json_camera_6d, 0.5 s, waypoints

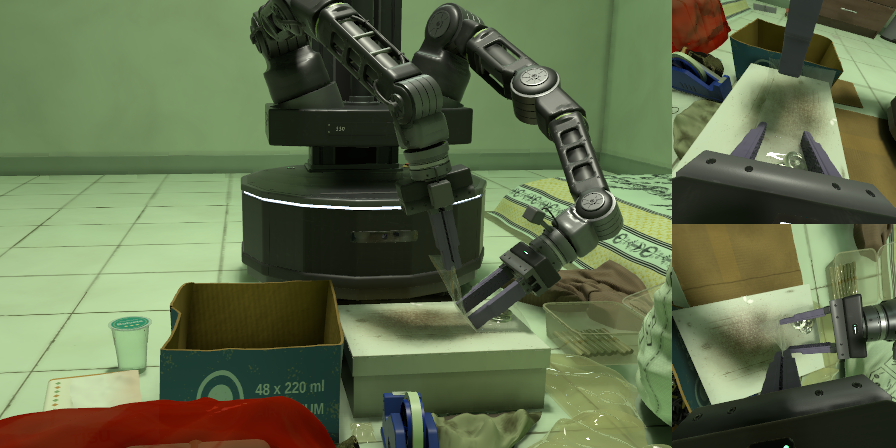R 184 58 1155, 25 94 24, 96 -27 5, 2. L 224 145 1195, -79 61 4, -12 -21 97, 59. Camera 511, 1 -98 -21
{"right": {"position": [0.184, 0.058, 1.155], "rotation": [-0.112, -0.214, 0.970, 0.962, -0.268, 0.052], "gripper": 0.002}, "left": {"position": [0.224, 0.145, 1.195], "rotation": [-0.600, -0.762, -0.244, -0.122, -0.215, 0.969], "gripper": 0.059}}

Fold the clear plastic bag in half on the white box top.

{"right": {"position": [0.184, 0.057, 1.154], "rotation": [-0.112, -0.210, 0.971, 0.961, -0.271, 0.052], "gripper": 0.004}, "left": {"position": [0.224, 0.148, 1.196], "rotation": [-0.607, -0.758, -0.240, -0.117, -0.213, 0.970], "gripper": 0.059}}
